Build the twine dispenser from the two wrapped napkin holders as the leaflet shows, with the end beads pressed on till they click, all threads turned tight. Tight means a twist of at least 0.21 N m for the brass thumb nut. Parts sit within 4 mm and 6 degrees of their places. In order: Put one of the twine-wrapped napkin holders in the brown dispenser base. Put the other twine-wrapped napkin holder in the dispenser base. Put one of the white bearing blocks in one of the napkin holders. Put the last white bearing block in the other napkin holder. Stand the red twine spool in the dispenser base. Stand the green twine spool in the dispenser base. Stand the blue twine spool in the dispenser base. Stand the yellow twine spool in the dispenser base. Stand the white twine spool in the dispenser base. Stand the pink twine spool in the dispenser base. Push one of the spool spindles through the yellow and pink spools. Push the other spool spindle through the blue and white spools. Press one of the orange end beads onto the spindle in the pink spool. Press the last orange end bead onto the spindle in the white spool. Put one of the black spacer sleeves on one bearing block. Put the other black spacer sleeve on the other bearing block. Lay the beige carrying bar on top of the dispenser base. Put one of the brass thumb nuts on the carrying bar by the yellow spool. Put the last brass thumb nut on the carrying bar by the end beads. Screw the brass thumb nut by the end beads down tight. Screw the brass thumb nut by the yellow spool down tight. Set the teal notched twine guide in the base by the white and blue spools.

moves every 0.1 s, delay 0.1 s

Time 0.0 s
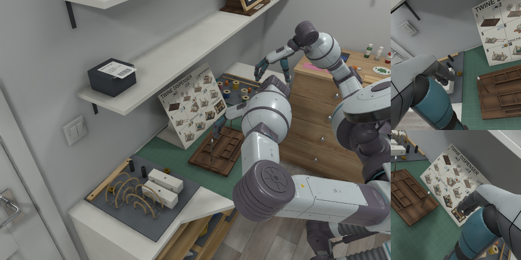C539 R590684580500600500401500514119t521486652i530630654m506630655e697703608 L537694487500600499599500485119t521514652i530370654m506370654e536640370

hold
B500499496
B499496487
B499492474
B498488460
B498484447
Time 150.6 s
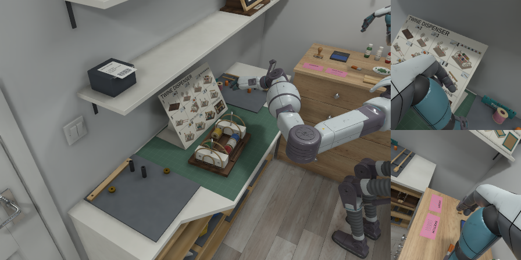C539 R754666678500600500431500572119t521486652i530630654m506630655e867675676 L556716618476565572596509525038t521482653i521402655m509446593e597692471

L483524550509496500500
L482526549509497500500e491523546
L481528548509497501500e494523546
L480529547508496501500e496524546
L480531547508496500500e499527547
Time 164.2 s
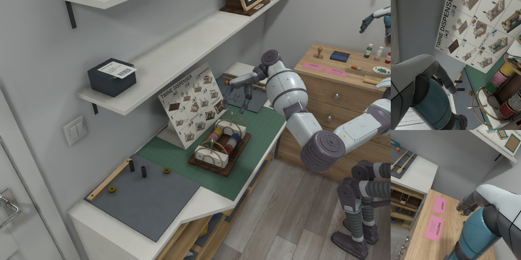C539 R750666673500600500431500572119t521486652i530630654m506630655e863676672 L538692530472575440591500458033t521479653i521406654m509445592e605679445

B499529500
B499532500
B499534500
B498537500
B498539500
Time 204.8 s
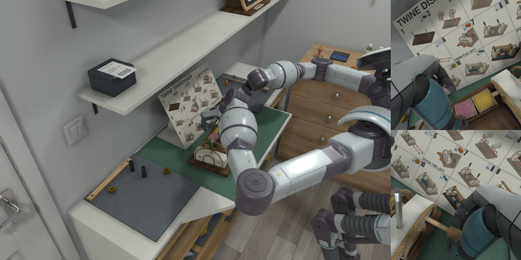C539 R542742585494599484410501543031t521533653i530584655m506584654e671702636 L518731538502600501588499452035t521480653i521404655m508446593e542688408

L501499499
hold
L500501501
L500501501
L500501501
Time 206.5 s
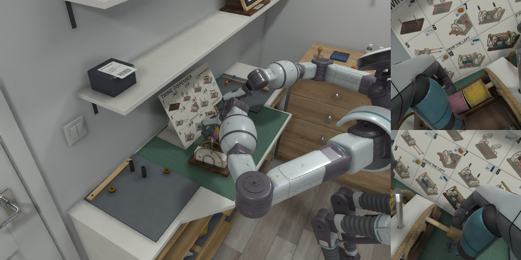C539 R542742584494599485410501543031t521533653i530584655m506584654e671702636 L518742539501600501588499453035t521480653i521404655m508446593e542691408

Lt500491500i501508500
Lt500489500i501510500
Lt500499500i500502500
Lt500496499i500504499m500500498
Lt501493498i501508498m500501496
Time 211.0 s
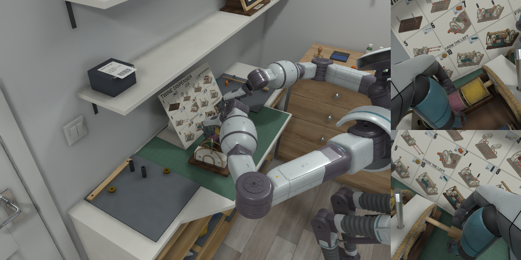C539 R542742584494599485410501543031t521533653i530584655m506584654e671702636 L519744539501600501588499453023t521472653i522412655m509445579e542691408

Li499494500m500500507
Lm500500508
Lm500500507
Lm500500505
L500491499m500500503
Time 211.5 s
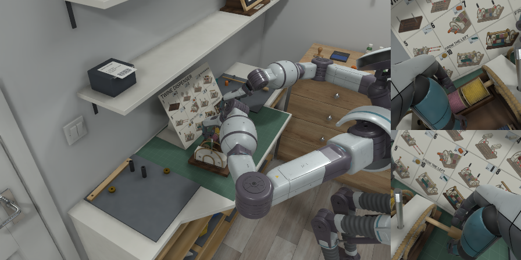C539 R542742584494599485410501543031t521533653i530584655m506584654e671702636 L519744539501600501588499453034t521480653i521404655m509446589e542691408

L500474498e500490498
L501463493501503501500m500500501
L503463486502510503500
L505471478503515503500
L506473475504518504500
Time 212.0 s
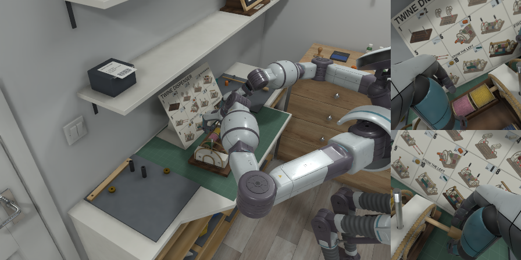C539 R542742585494599484410501543031t521533653i530584655m506584654e671702636 L519732536500600502585502448035t521480653i521404655m509446593e544687404

L506474473505518504500
L506474473505519504500
L506474472505519504500
L506474472506519504500
L505474473506518504500e533492464
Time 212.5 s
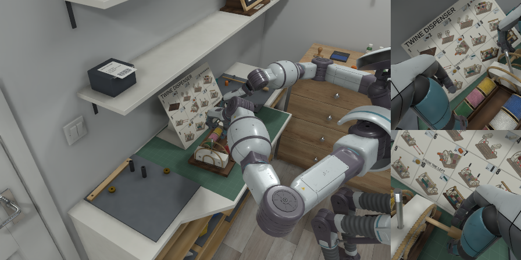C539 R542742585494599484410501543031t521533653i530584655m506584654e671702636 L522719523494599510565512425035t521480653i521404655m509446593e558680383

L505475473505518504500
L505475473505519503500
L505475472505519503500
L504480478505515503500
L501489488
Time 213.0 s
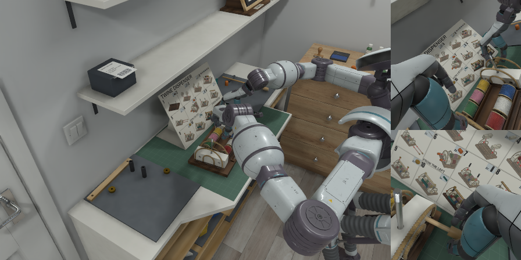C539 R542742585493599485410501543031t521533653i530584655m506584654e671702636 L524706510492597521537523410035t521480653i521404655m509446593e574676368

hold
hold
L500501501
hold
hold
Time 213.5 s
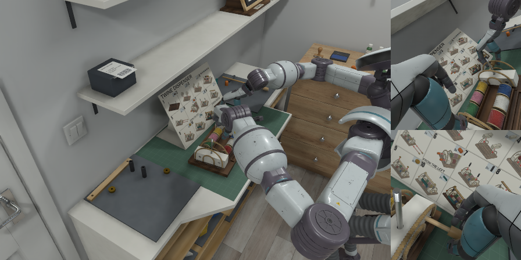C539 R542742585494599485410501543031t521533653i530584655m506584654e671702636 L525704508492597524530526408035t521480653i521404655m509446593e577676365

hold
L501501500
hold
hold
hold
R499500500
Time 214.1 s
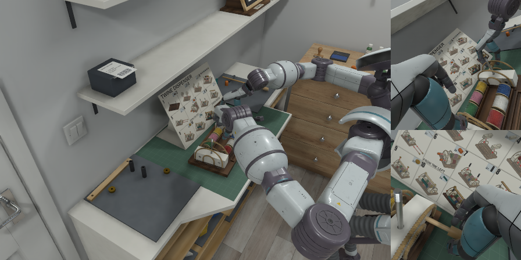C539 R542742584494599485410501543031t521533653i530584655m506584654e671702636 L525704507492597525531526408035t521480653i521404655m509446593e577676365

R499501501t500501500i500498500m500499500
Rt500505500i500495500m500495500
Rt500508500i500492500m500492500
Rt500509500i500495500m500495500
Rt500503500i500495500m500495500
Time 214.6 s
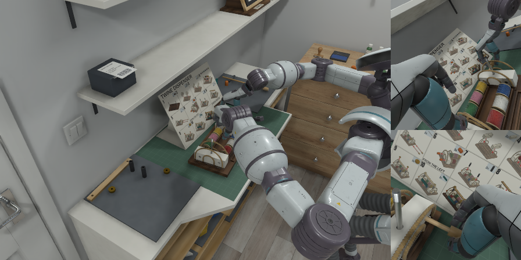C539 R542742585494599485410501543019t522538653i530578655m506578654e671702636 L525704507492597524531526408035t521480653i521404655m509446593e577676365

Rt500500499i500498500m500499500
Rt500503498i500496498
Rt500505498
Rt500506499i500496499m500499499
hold
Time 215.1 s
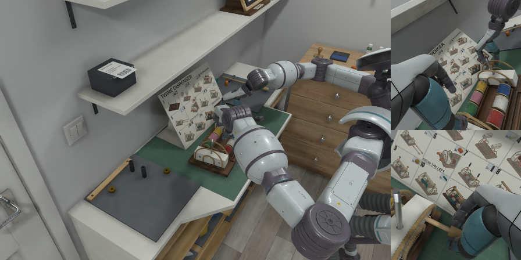C539 R542742585494599485410501543018t521538652i530577654m505577654e671702636 L525704507492597525531526408035t521480653i521404655m509446593e577676365

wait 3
R501500501501501500500
R502500502502502500500
R501499501
R500499498
R498500496
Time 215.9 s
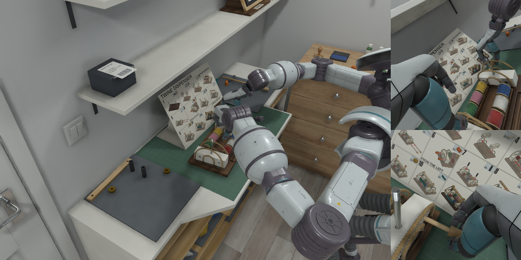C539 R542742585493599486411500545018t521538653i530577655m505577654e671702636 L525704507492597525531526408035t521480653i521404655m509446593e577676365

R498501496
R497501496
R498500495
R498500495
R498500495
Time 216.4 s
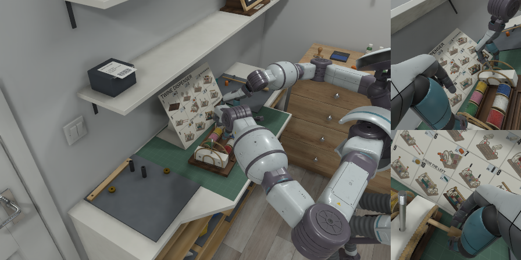C539 R541742583493599486411500545018t521538653i530577655m505577654e669702635 L525704507492597524531526408035t521480653i521404655m509446593e577676365

R498500497500501500500
hold
hold
hold
R497500495
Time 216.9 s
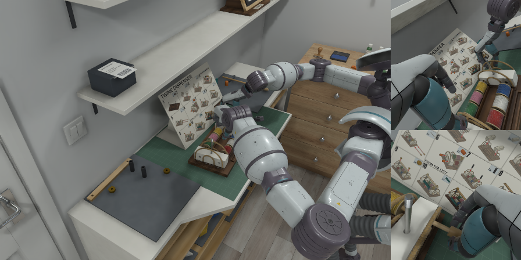C539 R541742582493599486411500546018t521538653i530577655m505577654e668702635 L525704507492597525531526408035t521480653i521404655m509446593e577676365

R494500488
R492500484
R492499485 L499500499
R495499491
hold
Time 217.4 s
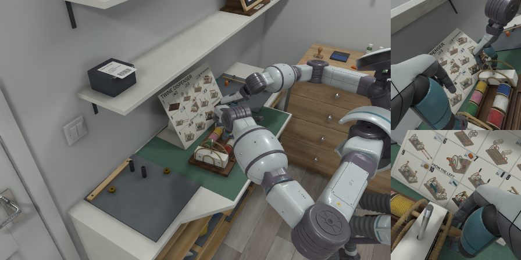C539 R538742576493599486411500545018t521538653i530577655m505577654e664703632 L525704507492597524531526408035t521480653i521404655m509446593e577676365

R500500500
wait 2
Rt501502500i500498500
Rt501500500i500499500m500499500
Rt500499500i500501500m500501500
hold
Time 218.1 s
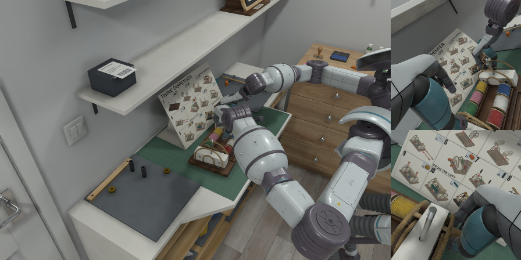C539 R537742576493599486411500546020t521537653i530577655m505577654e663703632 L525704507492597525531526408035t521480653i521404655m509446593e577676365

Rt500499500i500502500m500502500
Rm500502500
Rt500497500i500503500m500503500
Rt500498500i500504500m500503500
hold
hold
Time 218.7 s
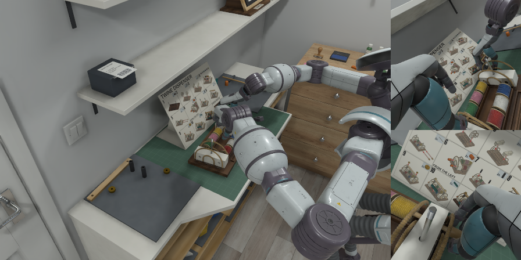C539 R538742576493599486411500546027t521534653i530582655m505581654e663703632 L525704507492597525531526408035t521480653i521404655m509446593e577676365

R504500506i499500499e505496504
R510500518e515496510
R515500526e523498514
R517501527 L501500501499501500500
R519502518
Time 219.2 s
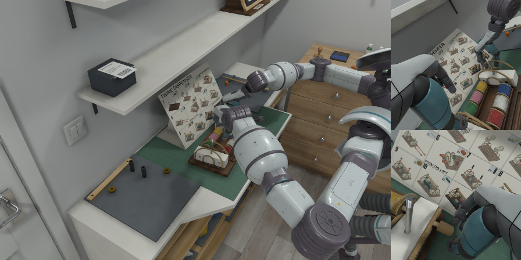C539 R542742583493599487411500545027t521534653i530582654m505582654e668702635 L525704507492597525530526408035t521480653i521404655m509446593e577676365

R520503506
R516502494
R507501489
R498500488
R494501488
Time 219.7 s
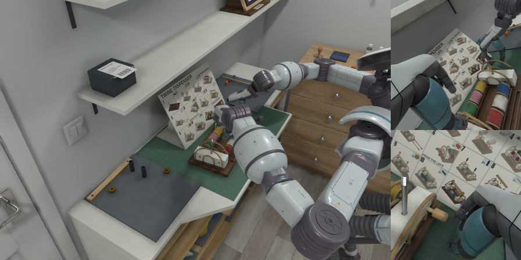C539 R548743583493599486411500546027t521534653i529582654m505582654e675703638 L525704507492597524530525408035t521480653i521404655m509446593e577676365

R493500488e489496495
R493500487
R495499490
R497500495
hold
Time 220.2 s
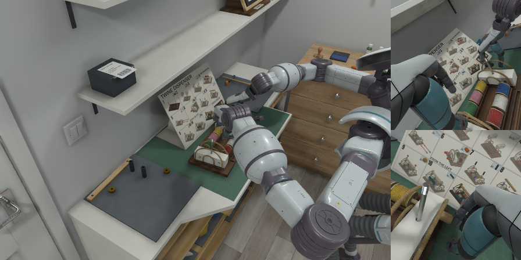C539 R545743578493599486411500546027t521534653i529582654m505582654e670703636 L525704507493597524530525408035t521480653i521404655m509446593e576676365

hold
hold
R503488505
R507478511500501500500t500498500i500501500m500502500
R513477521499506499500
R519488527499512498500e516491510
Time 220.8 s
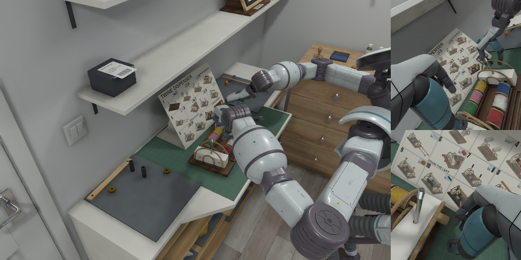C539 R546738580493599487411500546028t521534653i529583654m505582654e671701637 L525704507493597524530525408035t521480653i521404655m509446593e576676365

R523496533498517497500e518493510
R524499536499519497500e520495510
R525500537498520497500e521497510
R526500537499520497500e520497509
R526501537499520497500e519498508
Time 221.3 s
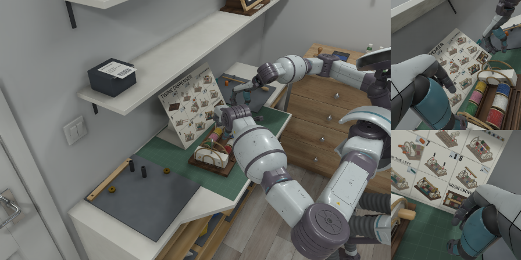C539 R557735596493599486427505568031t521532653i530583654m505584654e681698642 L525704507493597524530525408035t521480653i521404655m509446593e577676365

R525500538499520497500e518497507 L500499500
R525501538498520496500e518498507
R525500537498520496500e517497506
R525501537499520496500e517498506
R525501537499520497500e516497505
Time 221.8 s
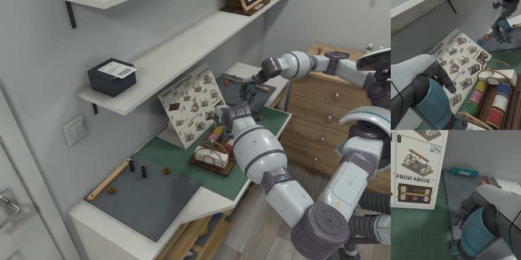C539 R570735614492598485455510589031t521532653i530583654m505584654e691697646 L525704507493597524530525408035t521480653i521404655m509446593e577676365

R526501538499520497500e517498505
R525500538499519497500e515498504
R525501537499519496500e515499504
R525501537498520496500e514496504
R526501537498520497500e515485505
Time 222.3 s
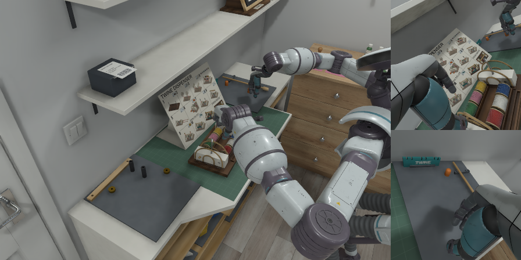C539 R583736633492598485487514598031t521532653i530583654m505584654e700697648 L525704507493597524530525408035t521480653i521404655m509446593e577676365

R525500537499520497500e516473506
R526500538499520497500e515471505
R525499537499520497500e514474504
R526500537498519497500e513473503
R525500537498519497500e511472502
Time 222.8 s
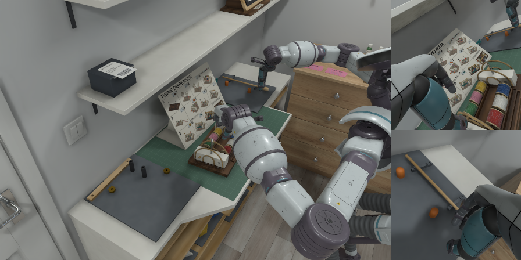C539 R596736651491598485523517596031t521532653i530583654m505584654e708687651 L525704507492597524530525408035t521480653i521404655m509446593e576676365

R525500538499520497500e509476501
R524500535499518497500e506478500
R516500522499512498500e504485500
R506499509
hold
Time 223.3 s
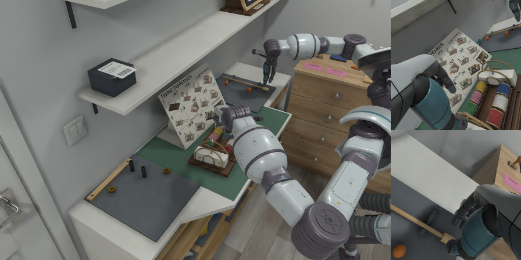C539 R608736668490598485551518584031t521532653i530583654m505584654e713675651 L525704507492597524530525408035t521480653i521404655m509446593e577675365

R499499500
hold
R500509499
R498525496
R497534494500499499500
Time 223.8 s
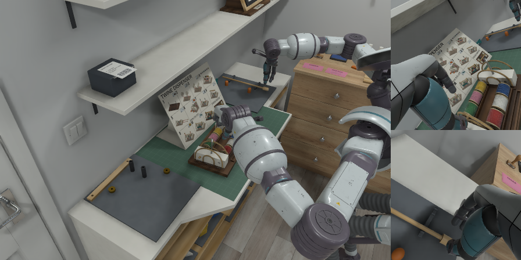C539 R608737668490598485552518584031t521532653i530583654m505584654e713675651 L525704507492597524530525408035t521480653i521404655m509446593e576676365

R497530495
R498518497e498505500
hold
hold
hold
